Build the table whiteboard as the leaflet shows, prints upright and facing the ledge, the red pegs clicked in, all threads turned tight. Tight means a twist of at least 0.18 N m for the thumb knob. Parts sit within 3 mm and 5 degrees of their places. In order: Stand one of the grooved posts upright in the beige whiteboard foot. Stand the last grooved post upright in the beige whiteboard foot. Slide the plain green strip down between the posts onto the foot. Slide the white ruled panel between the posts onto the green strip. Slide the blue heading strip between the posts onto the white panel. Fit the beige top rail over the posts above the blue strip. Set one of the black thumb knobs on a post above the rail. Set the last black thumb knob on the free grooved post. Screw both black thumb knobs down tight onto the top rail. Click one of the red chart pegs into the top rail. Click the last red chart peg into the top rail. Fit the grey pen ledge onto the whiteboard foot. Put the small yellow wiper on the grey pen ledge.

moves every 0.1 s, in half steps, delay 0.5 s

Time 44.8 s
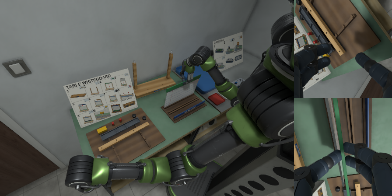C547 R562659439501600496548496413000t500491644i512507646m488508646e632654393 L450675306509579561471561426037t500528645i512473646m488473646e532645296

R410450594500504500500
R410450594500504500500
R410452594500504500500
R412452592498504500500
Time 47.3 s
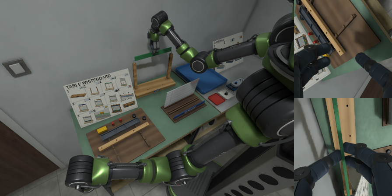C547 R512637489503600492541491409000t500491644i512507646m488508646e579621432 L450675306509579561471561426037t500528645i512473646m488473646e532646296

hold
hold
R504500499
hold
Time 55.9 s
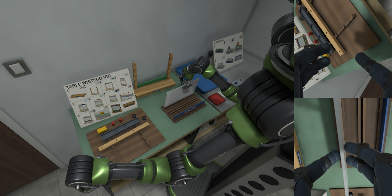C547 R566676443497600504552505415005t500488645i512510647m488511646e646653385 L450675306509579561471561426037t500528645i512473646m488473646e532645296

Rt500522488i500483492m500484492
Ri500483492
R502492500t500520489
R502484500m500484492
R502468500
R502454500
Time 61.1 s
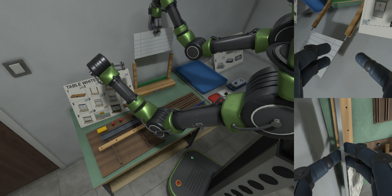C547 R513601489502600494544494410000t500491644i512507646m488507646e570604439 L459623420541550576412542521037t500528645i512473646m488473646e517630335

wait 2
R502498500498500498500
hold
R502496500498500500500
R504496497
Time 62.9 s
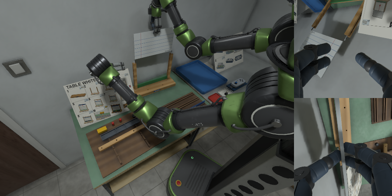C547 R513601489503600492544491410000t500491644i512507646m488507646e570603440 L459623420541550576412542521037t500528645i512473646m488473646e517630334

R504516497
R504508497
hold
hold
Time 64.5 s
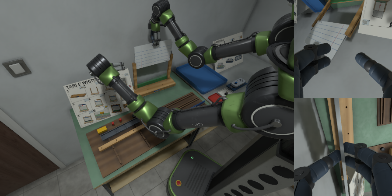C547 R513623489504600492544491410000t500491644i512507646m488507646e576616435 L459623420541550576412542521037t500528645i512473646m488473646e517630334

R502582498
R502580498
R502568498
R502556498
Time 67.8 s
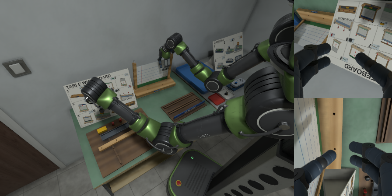C547 R531661472496600495555498417019t500481646i512518647m488517646e605645414 L446646385521570568410541486037t500528645i512473646m488473646e522638321

R586542394502502498500 L472550417480482503500
R588544398502504498500 L480536440486486502500
R591548404501504496500 L490520467
R594554409501506496500
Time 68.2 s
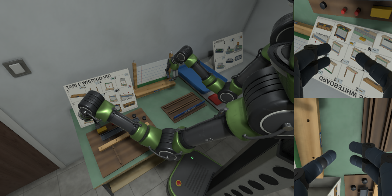C547 R544672456495600497557500418019t500481646i512518647m488517646e622652399 L439658366511580559412536468037t500528645i512473646m488473646e524641316

R593556416501506496500 L501502496
R589556424501504496500 L502498500498500500500
R573546441501504496500
R556534458
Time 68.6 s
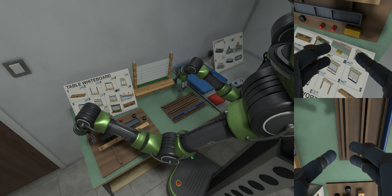C547 R558679438496600498556501417019t500481646i512518647m488517646e642653387 L433667351504586550416530455037t500528645i512473646m488473646e525642312

R533520476
hold
hold
hold
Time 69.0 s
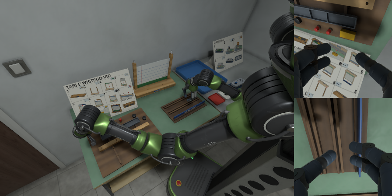C547 R573689424499600500553501415019t500481646i512518647m488517646e663649380 L432669349503587549417529453037t500528645i512473646m488473646e525642312

hold
hold
R502514500
R502530500
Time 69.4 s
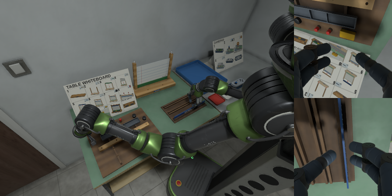C547 R580693419500600500552500415019t500481646i512518647m488517646e672646380 L432669349503587548417529453037t500528645i512473646m488473646e525642312

R502550500
R504560499
R502558500
R502550500
R502538500500500502500
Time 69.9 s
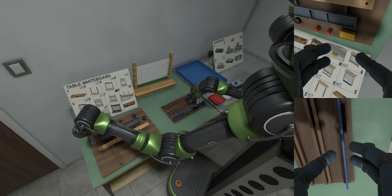C547 R580694419500600500552500415019t500481646i512518647m488517646e672646380 L432669349503587548417529453037t500528645i512473646m488473646e525642312

R502528500
R502516500
hold
hold
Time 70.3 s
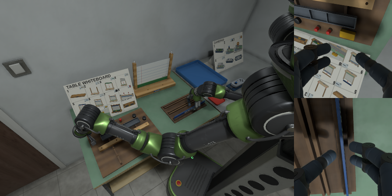C547 R580704419500600500552500415019t500481646i512518647m488517646e673646380 L432669349503587548417529453037t500528645i512473646m488473646e525642312

Rt500505500i500496500m500497500
Ri500495500m500496500
Rt500505500i500495500
Rt500505500i500495500m500496500
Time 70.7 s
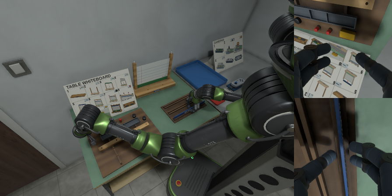C547 R580708419500600500552500415019t500481646i512518647m488517646e673646380 L432669349503587548417529453037t500528645i512473646m488473646e525642312

Rt500505500i500495500m500496500
Rt500505500i500495500m500496500
Rt500505500i500495500m500496500
Rt500501500i500499500m500496501
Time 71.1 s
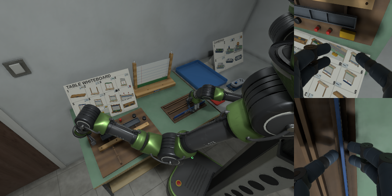C547 R580708419500600500552500415012t500485646i512514647m488515646e673646380 L432669349503587548417529453037t500528645i512473646m488473646e525642312

Rm500495500
Rt500510496i500492497m500495498
Rt500519490i500486493m500489494
Rt500525486i500481491m500484491
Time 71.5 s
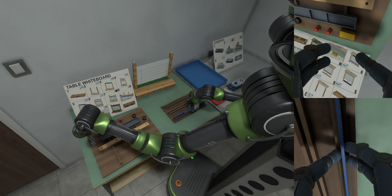C547 R580708419500600500552500415003t500490646i512510647m488511646e673646380 L432669349503587548417529453037t500528645i512473646m488473646e525642312

R502498500t500523487
R502492500i500481491
R502484500
R502470500m500483492
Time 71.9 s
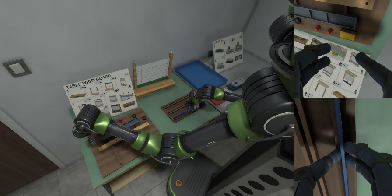C547 R580708419500600500552500415001t500491646i512509647m488509647e673646380 L432669349503587548417529453037t500528645i512473646m488473646e525642312

R502458500
R502452500
R502454500
R502468500
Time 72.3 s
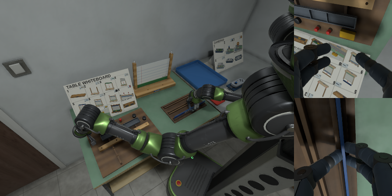C547 R580708419500600500552500415000t500493645i512508647m488509646e673646380 L432669349503587548417529453037t500528645i512473646m488473646e525642312

R502482500
hold
hold
hold
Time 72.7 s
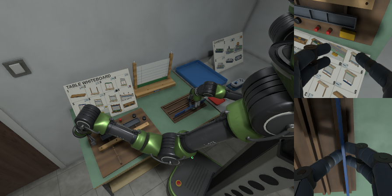C547 R580701419499600500552500415000t500493645i512508647m488509646e673646379 L432669349503587548417529453037t500528645i512473646m488473646e525642312

hold
hold
hold
R500500502
hold
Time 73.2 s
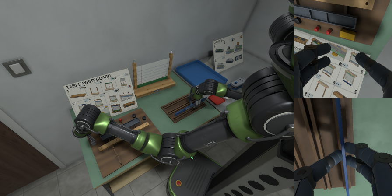C547 R580698419500600500552500415000t500493645i512508647m488509646e673646379 L432669349503587548417529453037t500528645i512473646m488473646e525642312

hold
R502500500
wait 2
R495488507
R487474516502502500500t500521489m500483491
R469450534504504497500
R457432548506504497500
R443416560506504497500
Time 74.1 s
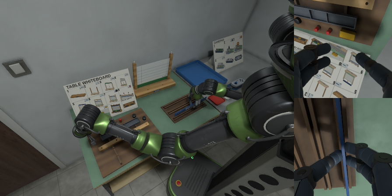C547 R580699419500600500552500415000t500493645i512508647m488509646e673646379 L432669349503587548417529453037t500528645i512473646m488473646e525642312

R438410567506506497500
R433408572506506497500
R433410574506506497500
R430414577505506495500
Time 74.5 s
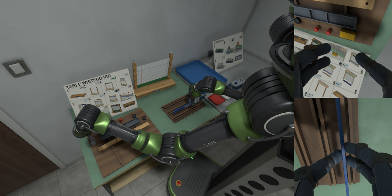C547 R577694422500600501551501414000t500492645i512508647m488509646e669647380 L433669349503587548417529453037t500528645i512473646m488473646e525642312

R430416577505506495500
R428416577504506497500
R427416575502506498500
R427414575
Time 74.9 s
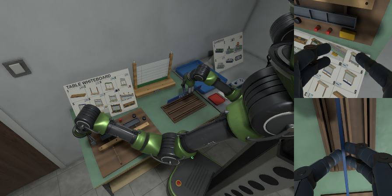C547 R566679433502600504549503413000t500492645i512508647m488509646e652652384 L432669349503587548417529453037t500528645i512473646m488473646e525642312

R429412573498504498500
R429412575496502501500
R429412575494502501500
R428416577492502501500
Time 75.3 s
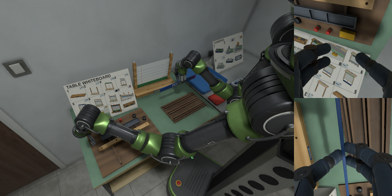C547 R554665446505600506546504411000t500492645i512508647m488509646e630653393 L432669349503587548417529453037t500528645i512473646m488473646e525642312

R426422579492502501500
R423430584490500502500
R421436586490500502500
R419446588490500502500
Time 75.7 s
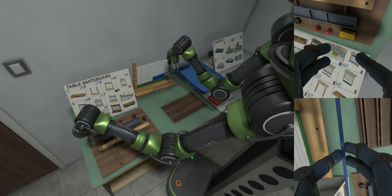C547 R542651459506600504544502410000t500492645i512508647m488509646e609648405 L432669349503587548417529453037t500528645i512473646m488473646e525642312

R421456588490500502500
R433472574490500504500
R449488559492500503500
R469504536
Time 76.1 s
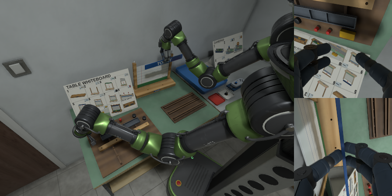C547 R528639472506600499543497410000t500492645i512508647m488509646e592638418 L432669349503587548417529453037t500528645i512473646m488473646e526642312

R485512517
R497510505
hold
hold
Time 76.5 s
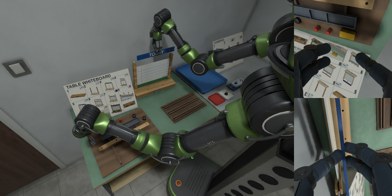C547 R515632486505600493543491410000t500492645i512508647m488509646e580623430 L432669349503587548417529453037t500528645i512473646m488473646e526642312

hold
R504500499
R504504499t500520489m500482490
R504510499
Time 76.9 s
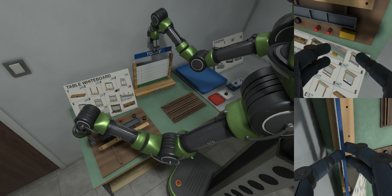C547 R512634489505600491543490410000t500492645i512508647m488509646e578619433 L432669349503587548417529453037t500528645i512473646m488473646e526642312

R504516501
R504526501
R504534499
R504534499
R504528499
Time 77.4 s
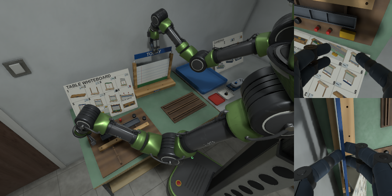C547 R512634489504600492543491410000t500492645i512508647m488508646e578619433 L432669349503587548417529453037t500528645i512473646m488473646e526642312

R504520499
R502514500
R502508500
R502504500
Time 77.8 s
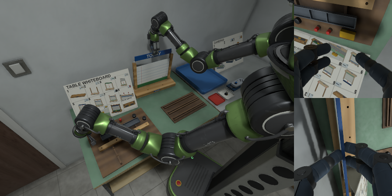C547 R512639489504600492543490410000t500492645i512508647m488508646e579621432 L432669349503587548417529453037t500528645i512473646m488473646e526642312

hold
hold
hold
R504510497
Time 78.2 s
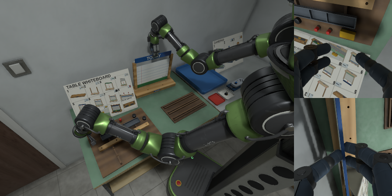C547 R513643489504600492543491410000t500492645i512508647m488508646e581623431 L432669349503587548417529453037t500528645i512473646m488473646e526642312

R504522497502500500500
R504532497504500497500
R502534500
R502528500
R502518500t500515492i500485493m500486493
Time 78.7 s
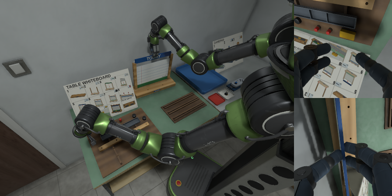C547 R512643489504600492543491410000t500492645i512508647m488508646e581623431 L432669349503587548417529453037t500528645i512473646m488473646e526642312

Rt500505498i500495498m500495498
Rt500499500i500501500m500501500
R504502499t500498500i500502500m500502500
Rt500497500i500503500m500503500
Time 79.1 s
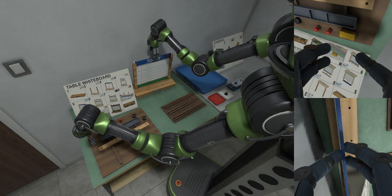C547 R513648489506600493543491410000t500492645i512508647m488508646e582625430 L432669349503587548417529453037t500528645i512473646m488473646e526642312

Rt500496500i500504500m500504500
Rt500491500i500508500m500508500
Rm500506500 L502498500
Rt500495500
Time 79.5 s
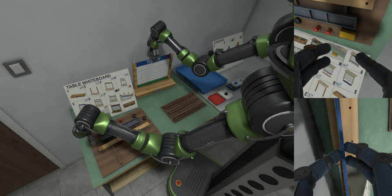C547 R513650489506600493543492410002t500491645i512510647m488510646e582625430 L432669349503587548417529453037t500528645i512473646m488473646e526642312

Ri500502500
hold
hold
R502488500
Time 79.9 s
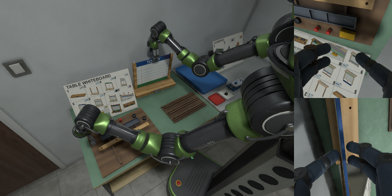C547 R513650489506600493543491410014t500484645i512515647m488515646e582625430 L432669349503587548417529453037t500528645i512473646m488473646e526642312

R502478498t500495500i500504500m500505501
R496462487500500502500t500492500i500508500m500508501
R487452470
R476452443501498506500m500505500
R468464418499496506500t500498500
R466486396499496508500
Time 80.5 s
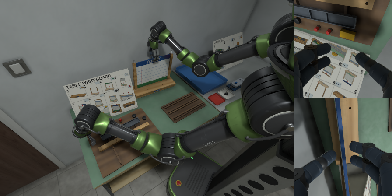C547 R513650489506600493543491410020t500481645i512518647m488518646e582625430 L432669349503587548417529453037t500528645i512473646m488473646e526642312

R466508384499496506500
R472528379499498506500
R476542378499498506500
R478554380497498507500
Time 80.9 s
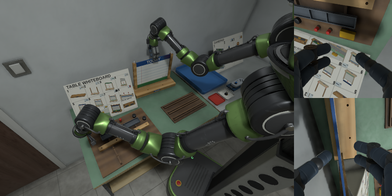C547 R511643485504600493543492410034t500474645i512525647m488525647e580624429 L432669349503587548417529453037t500528645i512473646m488473646e526642312

R478560382497496507500
R477562386497496507500
R475564389499496506500
R471564389499498506500
